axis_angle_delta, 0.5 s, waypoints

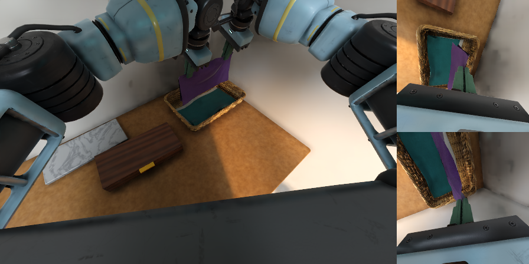R 733 -180 208, 30 11 -95, 82 48 31, 2. L 637 -28 207, 27 16 -95, 82 48 31, 2. Base. Head -7 56. Camera 189 -8 507, 55 -7 -83, -12 -99 0

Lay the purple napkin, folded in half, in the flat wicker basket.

right position: 5.0 3.4 -5.3; rotation: 0.52 -0.86 -0.04 10.6; gripper: 0.1
left position: 5.0 3.3 -5.4; rotation: 0.50 -0.86 0.01 10.1; gripper: 0.0
base: 0.0 0.0 0.0
